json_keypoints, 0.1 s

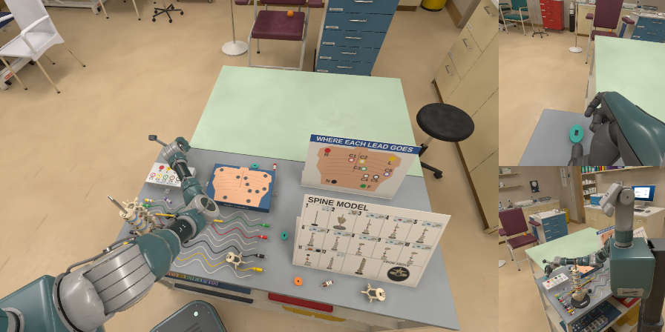R 684 -421 35, 42 29 -86, 55 -83 -1, 30, tips 16 16 107, 16 78 107, 6 44 74, -10 40 66, -22 39 60. Base. Camera -174 -336 969, 50 -29 -82, -55 -83 -5
{"arm": {"points": [633.8, -455.3, 138.2, 670.1, -400.1, 35.0, 697.7, -441.7, 34.5], "thumb": [16.1, 16.1, 106.8], "index": [16.2, 78.2, 107.4], "middle": [6.3, 43.8, 74.1], "ring": [-9.9, 40.3, 66.0], "little": [-21.7, 39.4, 59.7]}, "base": [0.0, 0.0, 0.000]}

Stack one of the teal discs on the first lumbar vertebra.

{"arm": {"points": [646.0, -460.7, 120.0, 675.7, -401.7, 16.8, 707.7, -439.7, 16.3], "thumb": [16.0, 16.0, 106.5], "middle": [6.3, 43.8, 74.2], "ring": [-9.9, 40.4, 66.0], "little": [-21.5, 39.4, 59.8]}, "base": [0.1, 0.1, 0.000]}
